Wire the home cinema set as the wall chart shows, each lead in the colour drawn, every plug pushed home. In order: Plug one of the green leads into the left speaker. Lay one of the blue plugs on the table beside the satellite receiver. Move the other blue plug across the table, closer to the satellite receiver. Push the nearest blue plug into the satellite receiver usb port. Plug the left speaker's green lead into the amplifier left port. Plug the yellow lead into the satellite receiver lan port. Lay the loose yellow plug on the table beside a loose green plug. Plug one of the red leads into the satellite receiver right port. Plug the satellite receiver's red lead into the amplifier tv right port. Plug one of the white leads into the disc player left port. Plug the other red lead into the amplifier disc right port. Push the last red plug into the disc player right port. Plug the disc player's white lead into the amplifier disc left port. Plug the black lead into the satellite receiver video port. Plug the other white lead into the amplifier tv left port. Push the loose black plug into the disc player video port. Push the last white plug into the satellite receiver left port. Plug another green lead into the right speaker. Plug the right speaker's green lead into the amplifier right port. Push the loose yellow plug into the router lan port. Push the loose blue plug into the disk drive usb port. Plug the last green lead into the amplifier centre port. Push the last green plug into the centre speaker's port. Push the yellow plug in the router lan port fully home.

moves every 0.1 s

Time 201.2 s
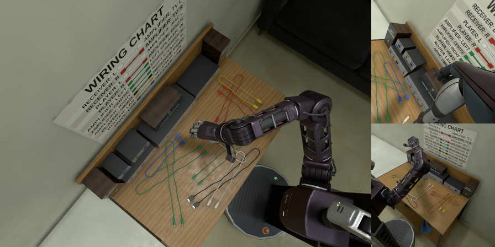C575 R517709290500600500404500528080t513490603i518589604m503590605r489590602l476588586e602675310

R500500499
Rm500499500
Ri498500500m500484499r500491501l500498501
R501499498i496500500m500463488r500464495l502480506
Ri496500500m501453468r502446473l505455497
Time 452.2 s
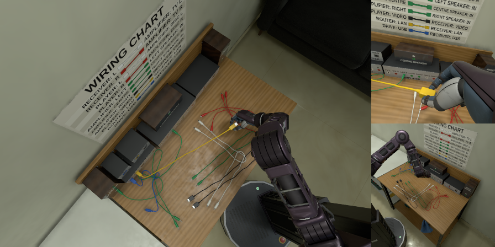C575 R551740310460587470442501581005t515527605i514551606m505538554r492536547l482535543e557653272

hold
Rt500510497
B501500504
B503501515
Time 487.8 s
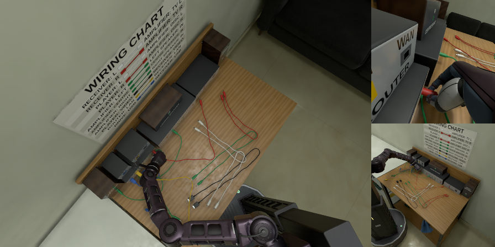C575 R460799287471590531571499570000t510533602i513551606m506538553r492536547l481535543e488728206

Rt507527486i508464479
hold
hold
R494501501t508524487i508465480
R499500501501497502500t504512495i503481493
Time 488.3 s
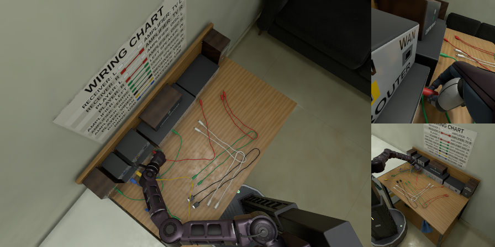C575 R460799287471590531571499570000t508534602i513552607m506538553r492536547l481535543e488728206

R504500502501496502500t500499500i500501500
R506500502501495502500t500498500i500503500
R507499501501495502500t500497500i499505500
R507496500502496502500t501493500i499508499m500499502r500500501l500499502
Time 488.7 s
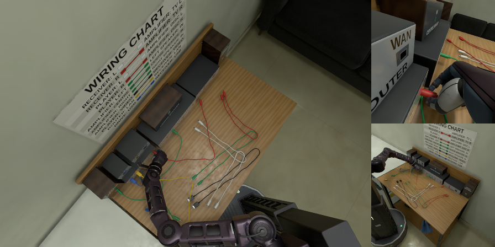C575 R461799287466589530566500575005t508529603i513554606m506538553r492536547l481535543e488726204

R507493498502496502500t503492501i500504499m500498504r500497503
R508488495502496502500t504492501i500501499m500499506r500498505l501498505
R510484493501496502500t503497501m500499506r500499503l501499502
R512479491501497501500i500499500m500500502r500500502l501498503
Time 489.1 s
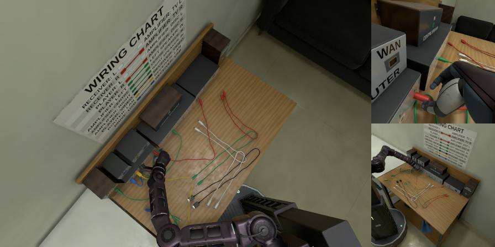C575 R465794286462587530562500578014t512520604i512558605m506536559r492534551l482533547e487719201

R513477490501498501500t500502500m499500502r500500502l501499502
R509485493m499500502
Rt500501500i500499500r500500502
Rr500500502l500500501
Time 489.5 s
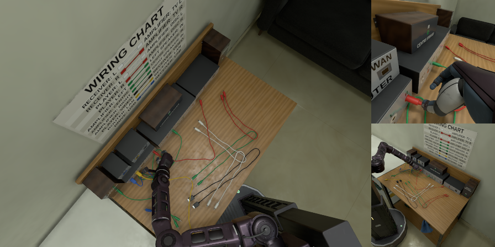C575 R468788283460587530560500580012t512522604i512558606m505536561r492534553l482532549e487711199

Rm500501501
R502499499i500498499m500501501l500501501
R507495495t501506499i501492498m500501500
R513491490t501500500i500499500m500500501r500500501
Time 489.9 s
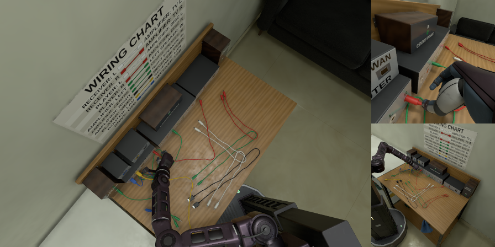C575 R469787283460587530561500580010t512523604i513555605m505536562r492534555l482533550e488710198

R521486484t501509498i501491498m500500499r500500499l500500499
R526483481t502517494i503484494m500500498r500500498l500500498
R527482480t500498501i500503501m500500501r500500501l500500501
R524484482r500500501l500500501
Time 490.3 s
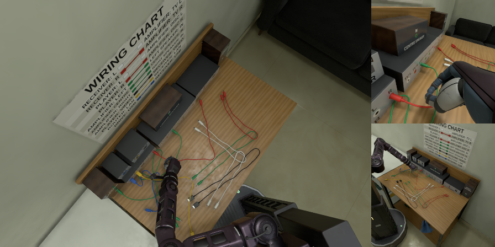C575 R479781275460587530560500580000t514533601i515545602m505536561r492533554l482533549e490699193

R515490489t499489503i498511503
hold
R501500499
hold
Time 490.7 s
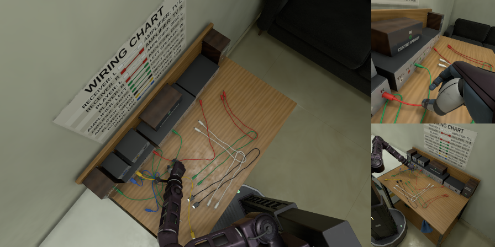C575 R482778272460587530561500580010t513523604i513555605m505536563r492534555l482533550e491696191

hold
hold
B497498495
B490492482
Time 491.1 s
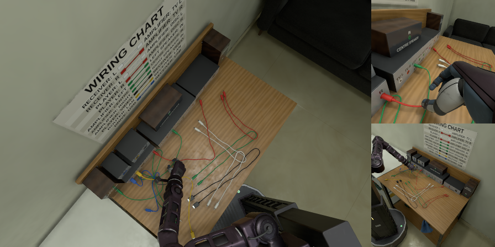C575 R483778274461587531562500579011t513523604i513556605m505536563r492534555l482533550e491696192

B480485465
B471480450
B466477441
B466476441
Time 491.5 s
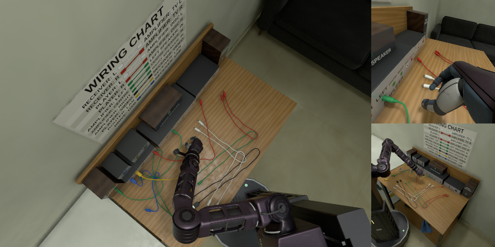C575 R508779304466587536573500568011t513523604i513556605m505536563r492534555l482533550e501696218

B470479449
B479485463
B490493481
hold
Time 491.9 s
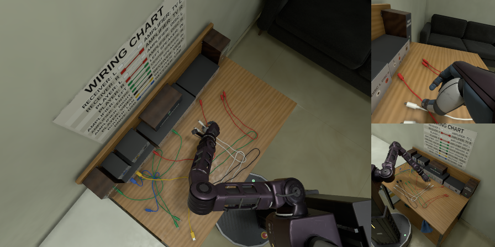C575 R525778320469587539579500561011t513523604i513556605m505536563r492534555l482533550e512696238

hold
hold
hold
hold
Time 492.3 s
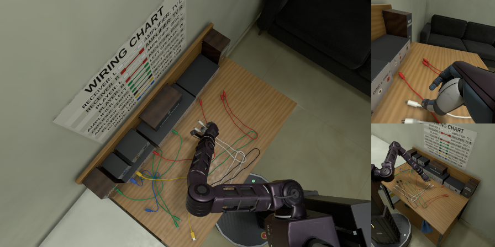C575 R524779319470587539579500561011t513523604i513556605m505536563r492534555l482533550e512696238

hold
hold
R504502506500501500500
R508506516
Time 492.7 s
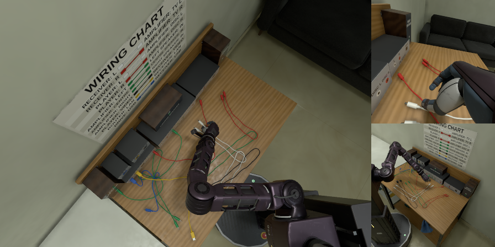C575 R525779321470587540579500561011t513523604i513556605m505536563r492534555l482533550e512696239

R510510526500502500500
R511512532500504500500
R507513539500506500500
R502513544501506500500
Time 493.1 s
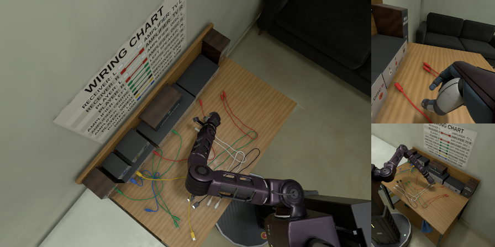C575 R529785337473587541583500555011t513523604i513556605m505536563r492534555l482533550e512702253

R497514544501506501500
R494513539501505501500
R494514528500503500500
R495514517500502500500
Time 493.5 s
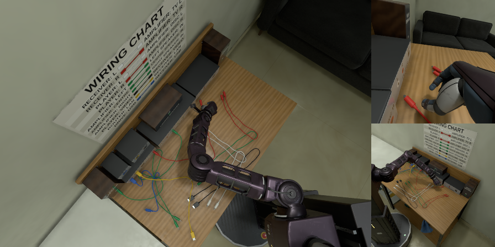C575 R526792352476587543587500550011t513523604i513556605m505536563r492534555l482533550e514715264

R497508507
R499502501
hold
hold
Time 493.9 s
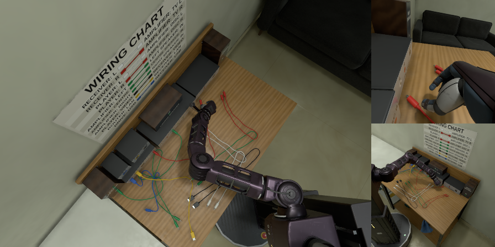C575 R526793353476587543587500549011t513523604i513556605m505536563r492534555l482533550e515719265

R496510506500499500500
R492520513500498500500
R492523514500498500500
R494521510500498501500
